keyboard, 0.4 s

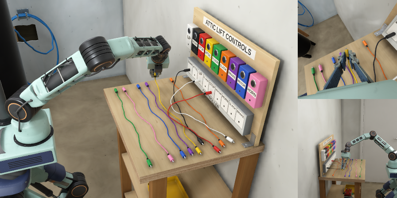R 29 736 1335, -6 79 61, 100 0 10, 12. Base. Camera 823, 0 55 83, 100 0 0

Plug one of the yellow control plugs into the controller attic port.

> d5 r41 s13 e16 x12
